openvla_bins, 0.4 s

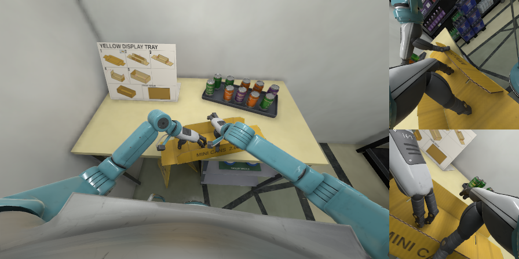R 85 23 614, -12 48 87, -15 -87 46, 96, tips 15 -36 106, 21 130 107, 4 130 108. L -16 80 616, 2 56 83, -100 8 -3, 96, tips 16 8 123, 21 -106 124, 7 -110 125. Base. Camera 1419, 0 -57 -82

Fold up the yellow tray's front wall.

141 142 125 105 143 131 255 128 128 128 128 128 128 128 128 128 128 128 128 128 128 128 254 128 128 128 128 128 128 126 131 127 128 128 128
